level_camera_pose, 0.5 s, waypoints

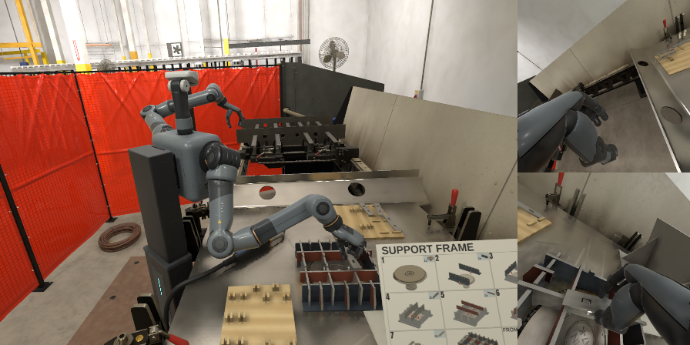R 283 616 827, 2 100 4, 95 -1 -30, 9, tips 15 29 123, 25 63 124, 6 45 63, -14 43 56. L -149 289 1638, 1 100 -1, -92 0 -38, 45, tips 17 -16 123, 26 -78 125, 6 -77 125, -15 -78 121. Base. Camera 714, -2 34 94, 100 5 0
R571654457502600504595499470009t500500500i500500500m500500500r500500500 L463572660501600499408500462045t500500500i500500500m500500500r500500500 B500500500

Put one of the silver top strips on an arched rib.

R570654457502600504595499470000t509527490i498474488 Li500499500
